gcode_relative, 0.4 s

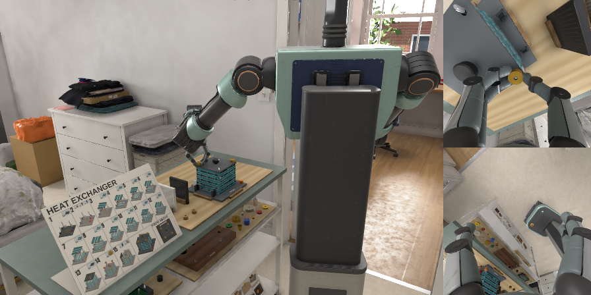R 583 -168 226, -1 0 -100, -83 -56 1, 126, tips 0 -80 143, 12 78 144, -12 79 144. L 463 507 157, 1 0 -100, -41 91 -1, 16, tips 0 17 145, 12 -17 146, -12 -17 146. Base. Camera -1007 158 759, 93 15 -33, 15 -99 -3

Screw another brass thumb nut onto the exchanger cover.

T2 G91 G1 X2.0 Y0.3 Z-0.2 A0.0 B0.0 C-47.6 S1.5
